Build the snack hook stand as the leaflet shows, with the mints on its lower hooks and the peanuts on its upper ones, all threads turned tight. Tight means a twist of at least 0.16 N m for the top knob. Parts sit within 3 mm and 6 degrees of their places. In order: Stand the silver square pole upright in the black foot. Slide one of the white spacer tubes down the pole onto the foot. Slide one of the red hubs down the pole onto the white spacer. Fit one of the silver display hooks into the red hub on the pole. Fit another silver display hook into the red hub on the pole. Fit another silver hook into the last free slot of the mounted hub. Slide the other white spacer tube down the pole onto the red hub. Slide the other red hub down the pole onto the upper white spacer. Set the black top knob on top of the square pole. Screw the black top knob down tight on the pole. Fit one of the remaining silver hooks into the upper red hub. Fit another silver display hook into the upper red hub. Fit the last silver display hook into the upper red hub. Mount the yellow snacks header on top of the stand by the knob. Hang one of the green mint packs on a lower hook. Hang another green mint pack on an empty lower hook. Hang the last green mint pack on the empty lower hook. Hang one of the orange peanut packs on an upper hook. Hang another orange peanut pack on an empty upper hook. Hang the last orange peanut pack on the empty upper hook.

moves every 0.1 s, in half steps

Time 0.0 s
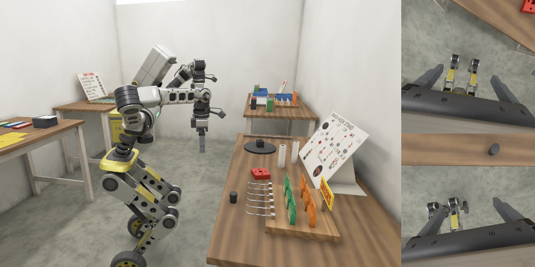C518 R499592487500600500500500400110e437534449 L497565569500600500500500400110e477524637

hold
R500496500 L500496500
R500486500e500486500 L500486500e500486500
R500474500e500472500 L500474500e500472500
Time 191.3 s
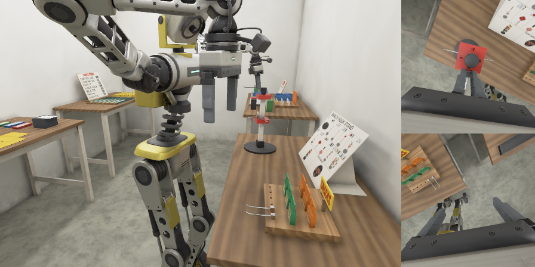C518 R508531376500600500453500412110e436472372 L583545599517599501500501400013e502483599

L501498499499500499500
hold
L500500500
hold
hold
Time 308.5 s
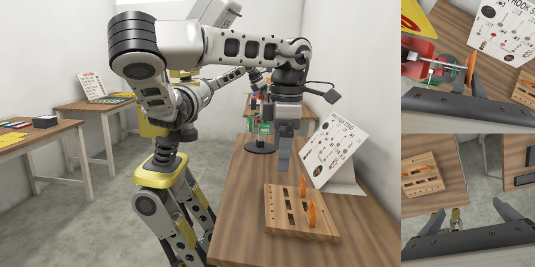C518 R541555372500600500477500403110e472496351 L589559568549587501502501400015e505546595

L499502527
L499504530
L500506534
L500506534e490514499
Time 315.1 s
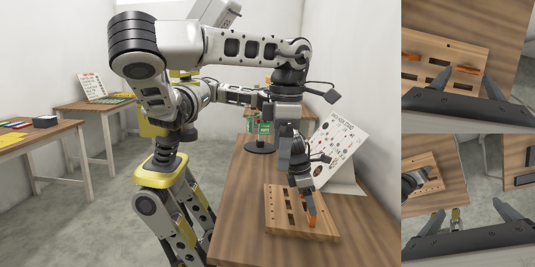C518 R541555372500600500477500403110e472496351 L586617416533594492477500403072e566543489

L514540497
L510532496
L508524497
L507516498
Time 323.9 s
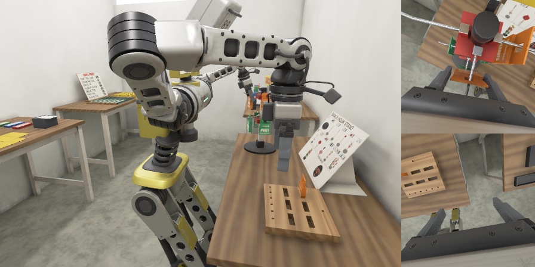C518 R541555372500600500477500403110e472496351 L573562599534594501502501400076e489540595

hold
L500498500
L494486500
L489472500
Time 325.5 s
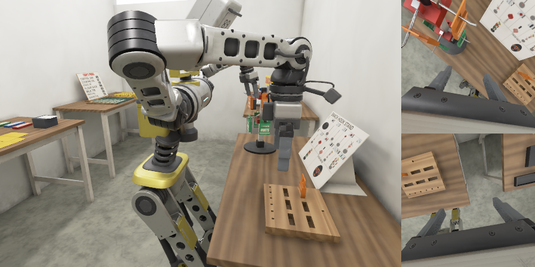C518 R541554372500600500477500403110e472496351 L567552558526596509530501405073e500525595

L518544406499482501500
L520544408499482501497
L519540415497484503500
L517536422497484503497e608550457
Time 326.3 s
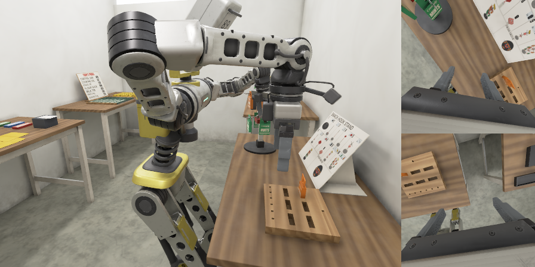C518 R541555372500600500477500403110e472496351 L576570520519597513554501416061e548542578

L527542406496480504500e568488433
L527540409496478504497e561478428
L527540409496476504500e554474433
Re500506500 L528542408494476503497e548472427
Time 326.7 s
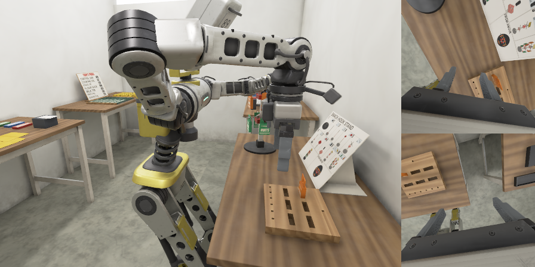C518 R541555372500600500477500403110e472496350 L581577502514598514565501424055e562539562

L530542409494476503500e544482423
L531542410494474503497e538500417
L531546410494472503500e533518415
L528550410494472503497e526526416
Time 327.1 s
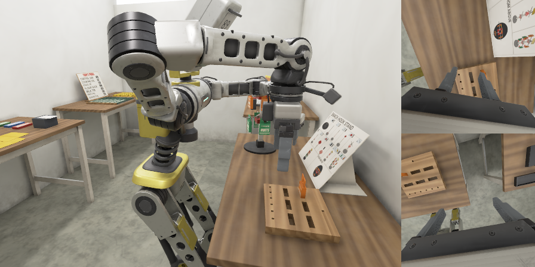C518 R541555372500600500477500403110e472497350 L587587483509599514579501438049e571538544

L527552412496472501500
L526556416497470500497
L524562420499468499500
L522568423500466497497
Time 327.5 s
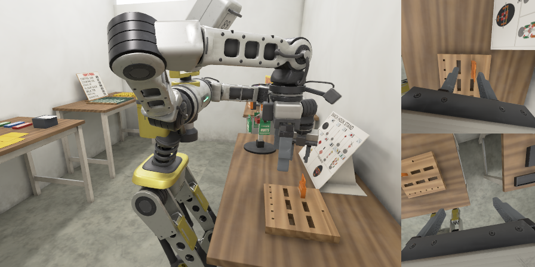C518 R541555372500600500477500403110e472497350 L594600462505599514592501460043e574544524

L516564435501470499500
L512552453501478499497
L508534472501486499500
L503516489
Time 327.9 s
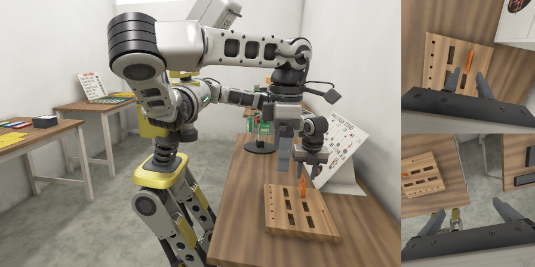C518 R541555372500600500477500403110e472497350 L596611452504598517597500476037e572550510

hold
hold
hold
hold
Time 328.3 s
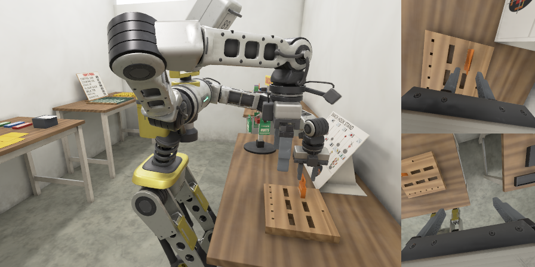C518 R541555372500600500477500403110e472497350 L596612451504598517597500477037e572550510

L500522503
L500542506
L500548508e496516504
L500542508
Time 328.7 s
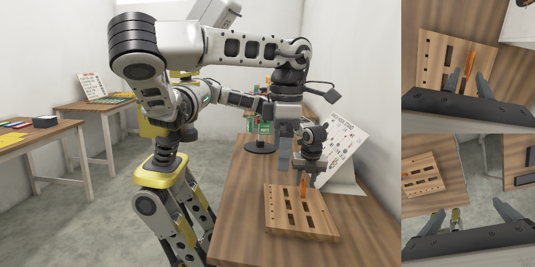C518 R541555372500600500477500403110e472497350 L596619452504598517597500477037e571553510

L502534507
L501526504
L500516503
L501510501
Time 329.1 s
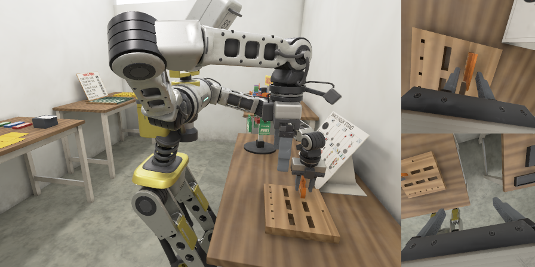C518 R541555372500600500477500403110e472496350 L597625453504598517597500477037e571556510

hold
hold
L499500499500500500497
L500500500500500500496
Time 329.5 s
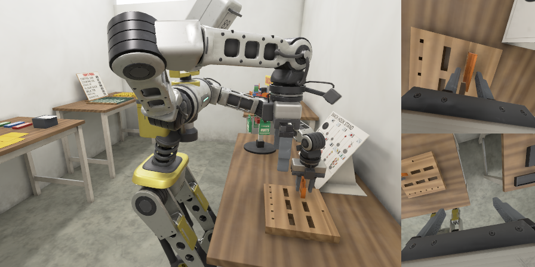C518 R541555372500600500477500403110e472496350 L597625453504598517597500477034e571556510

L499500501500500500497
hold
L500500500500500500497
hold
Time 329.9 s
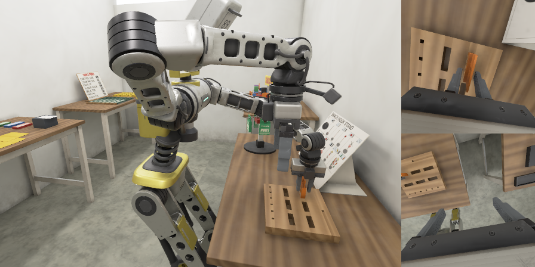C518 R541555372500600500477500403110e472496350 L597625453504598517597500477028e571556510

L500500500500500500497
hold
L500500500500500500497
hold
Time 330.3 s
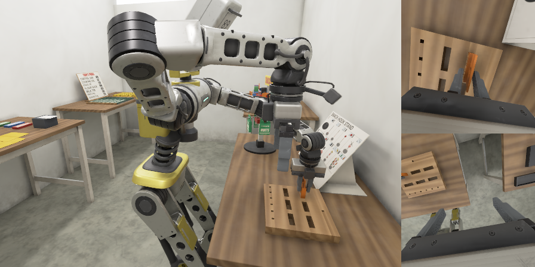C518 R541555372500600500477500403110e472496350 L597625453504598517597500477022e571556510

L500500500500500500497
hold
L500500500500500500497
hold
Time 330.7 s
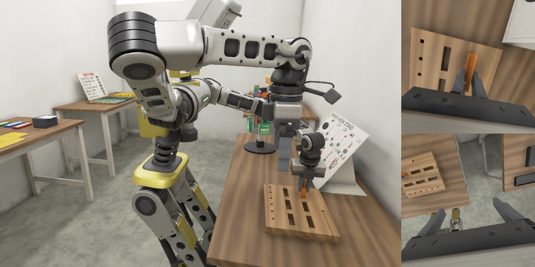C518 R541555372500600500477500403110e472496350 L597625453504598517597500477015e571557510

L500500500500500500497
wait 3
L500486500
L500468500
L501450499
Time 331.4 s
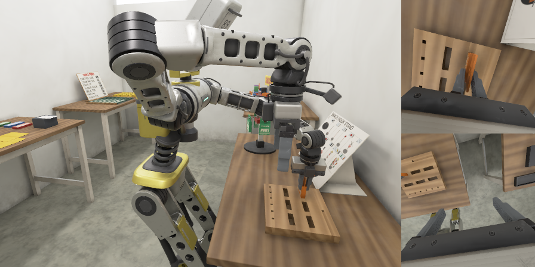C518 R541555372500600500477500403110e472496350 L597622453504598517597500477015e571555511

L500442506500502500500
L496454544500510500500e511472555
L496470585500518500500e508476595
L496480605499520501500e502480607
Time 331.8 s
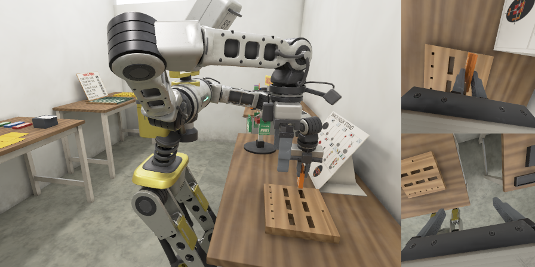C518 R541555372500600500477500403110e472497350 L596612462506598516595499470015e573550522

L494482606500522503500
L493482605501522501500
L493482605500522500500
L494482606500522500500
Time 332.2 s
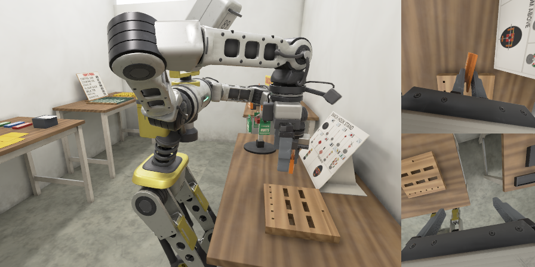C518 R541555372500600500477500403110e472497350 L595608485508599515589500455015e569546546

L494482606501522501500
L494482606501522501500
L493482602501522501500e447478583
L496486582501518499500
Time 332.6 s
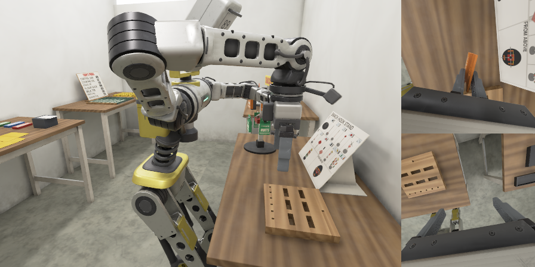C518 R541555372500600500477500403110e472497350 L594604508510599514580500440015e559543566

L497490558500512500500
L498496531
hold
hold
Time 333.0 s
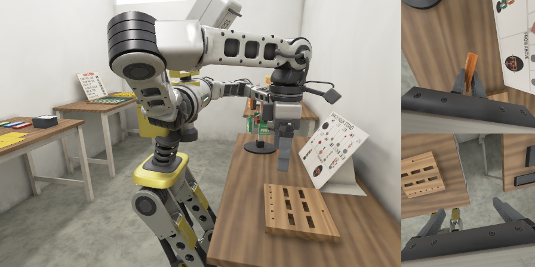C518 R541555372500600500477500403110e472496350 L593603516511599513577500436015e554541573

hold
R500496500 L500496500
R500484500e499482501 L500484500e501482499
R500468500e499466501 L500468500e501466499
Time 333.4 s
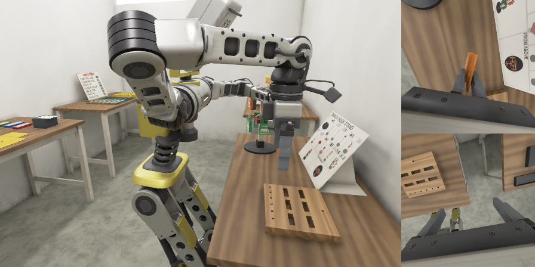C518 R541553372500600500477500403110e472495351 L593602516510599513577500436015e554540572

R500456500e500458500 L500456500e501458499
R500448500e500454503 L500448500e500454500
R500450500e500456503 L500450500e500456500
R500460500e500460500 L500458500e500460500
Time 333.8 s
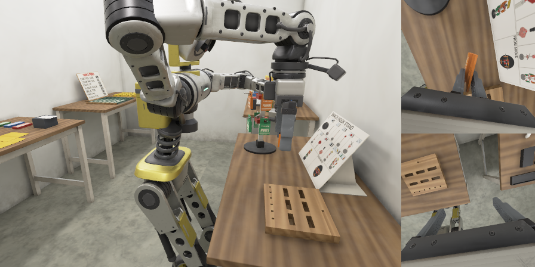C518 R541542372500600500477500403110e472485351 L593591516511599513577500436015e554530573

R500464500e500460500 L500462500e501462499
R500462500e500460500 L500462500e501460499
R500460500e500462500 L500462500e500460500
R500466500e501464499 L500466500e500464500
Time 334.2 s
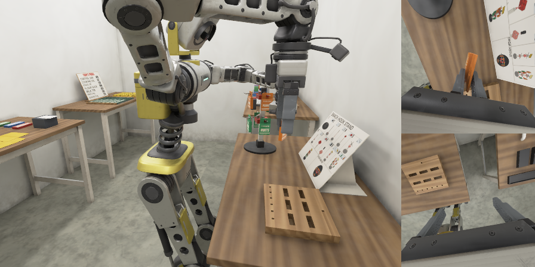C518 R541534372500600500477500403110e472477351 L593583516511599513577500436015e554521572

R500480500e501470496 L500478500e501470499
hold
hold
hold
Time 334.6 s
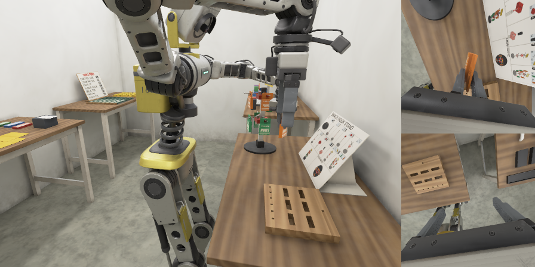C518 R541532372500600500477500403110e472473350 L593580516510599513577500436015e554518572

hold
hold
L497482511500506500500
L492460523500512500500
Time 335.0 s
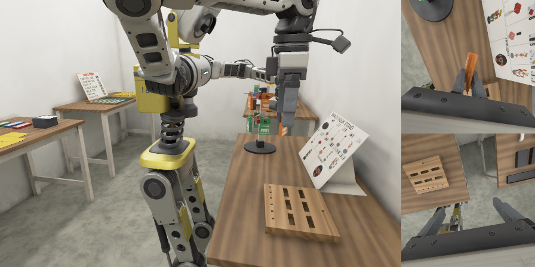C518 R541531372500600500477500403110e472473351 L593577518511599513575500434015e553517573

L485438538501518499500
L481422548501522499500
L480416555501522499500
L477420558503522497500
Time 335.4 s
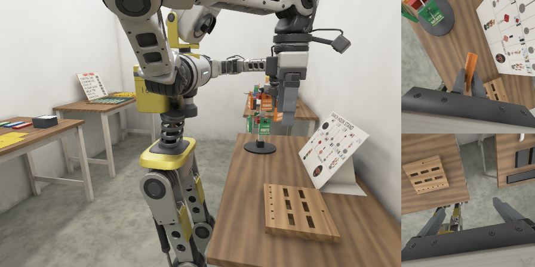C518 R541531372500600500477500403110e472473351 L589561528514598511564500423015e544513582

L475424563504522496500
L474428567504520496500
L473432571504518496500
L473438574504516496500
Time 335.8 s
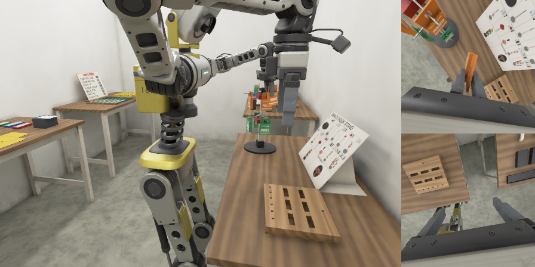C518 R541531372500600500477500403110e472473351 L584547541519597511553499415015e529511590

L471444578504516496500
L472450584504514496500
L473458588504512496500
L473464591503510494500
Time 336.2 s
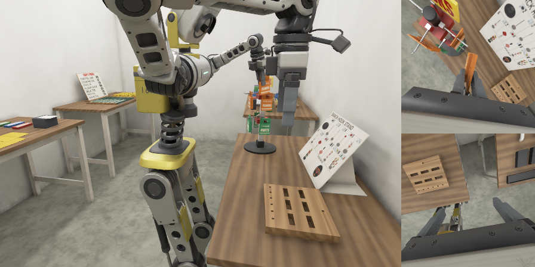C518 R541531372500600500477500403110e472473351 L577535562525596511542500409015e513513595

Re500500500 L474472595503508494500e436524508
L476478597503508497500e446522504
L480484598501508499500e445506502
L482488599501506499500e441488501
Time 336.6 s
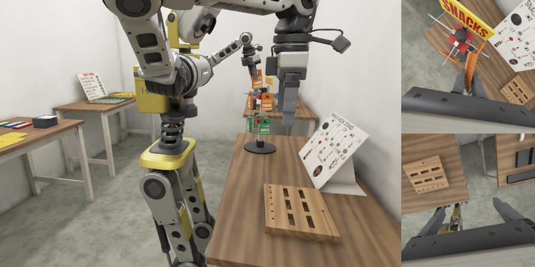C518 R541531372500600500477500403110e472473351 L572530583528596510537499407015e500516596

L484494599501506501500e448478499
Re500496500 L487498599501508501500e460470498
L494504601500508503500e480478497
L497508600500508506500
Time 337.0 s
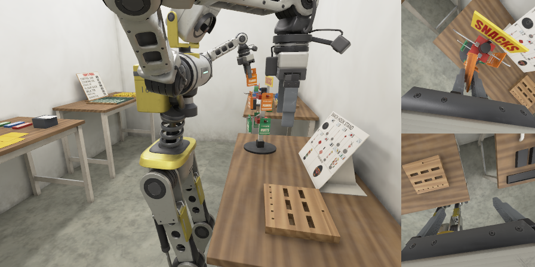C518 R541532372500600500477500403110e472473351 L569530602527596509533499405015e491511595

L501516599500510506500
L508522597499510507500
L515532593499512507500
L525542586500516508500
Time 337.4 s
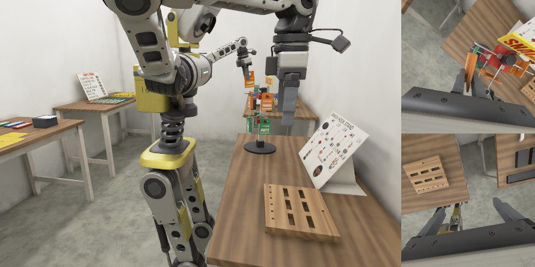C518 R541531372500600500477500403110e472473351 L571535624522597505525499403015e497510596

L535554573500520508500
L546566553500520508500
L554576528500520506500
L558578503501522501500
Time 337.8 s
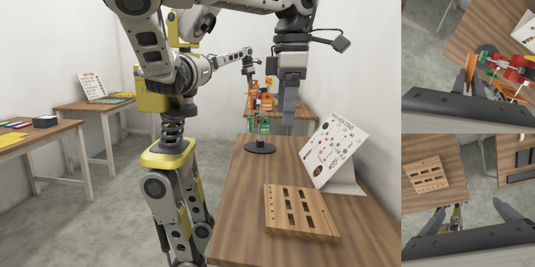C518 R541531372500600500477500403110e472473351 L581551636517599501509499400015e512510595

L548566491503518500500
L534546485501512499500
L517524488
hold
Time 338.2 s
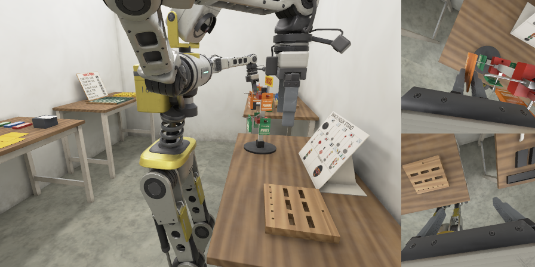C518 R541531372500600500477500403110e472473351 L587560634518598500501500400015e517512594

L501500499
hold
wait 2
L500498489
L500498477
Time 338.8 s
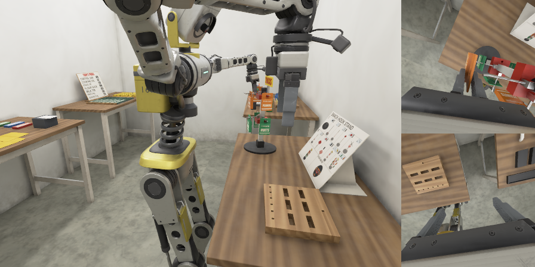C518 R541531372500600500477500403110e472473351 L587559633518598500501500400015e516511594

L500498475
L498500476
L500502475
L501502473
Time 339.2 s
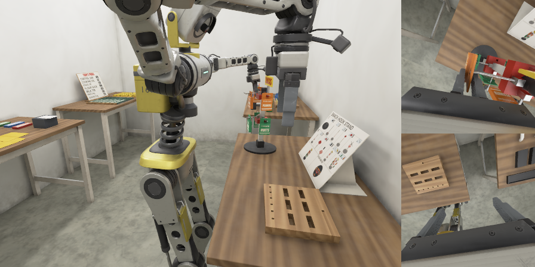C518 R541531372500600500477500403110e472473351 L587559628518598500501500400015e513511595

L500504469
L500506466
L500504466
L501502467
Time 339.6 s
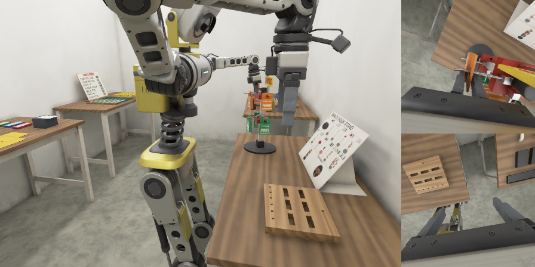C518 R541531372500600500477500403110e472473351 L587560620518598500501500400015e509510595

L500502480
L500502492
hold
hold
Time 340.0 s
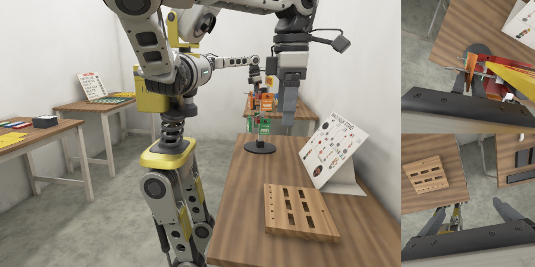C518 R541531372500600500477500403110e472473351 L587561617518598500501500400015e508510595

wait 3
L500502500
L499506501501500501500
hold
L500502500500500500521
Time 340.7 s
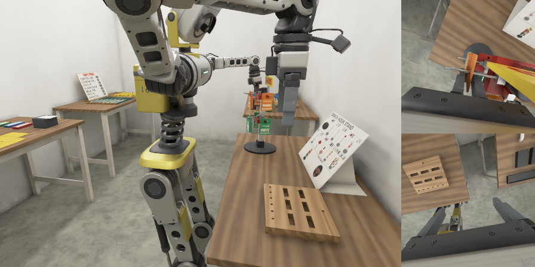C518 R541531372500600500477500403110e472473351 L587562618517599501501501400015e509510595

hold
hold
hold
L500498500
L499486501
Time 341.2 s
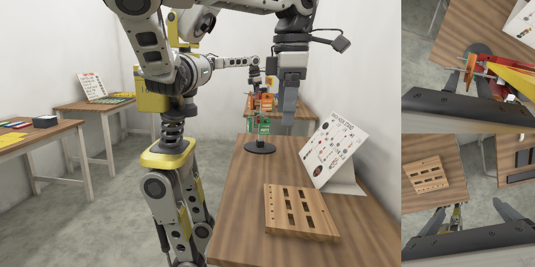C518 R541531372500600500477500403110e472473351 L587561617517598501501500400036e508510595

L496470501
L492454500e496508501
L487440499500500500508e497506500
L479430493
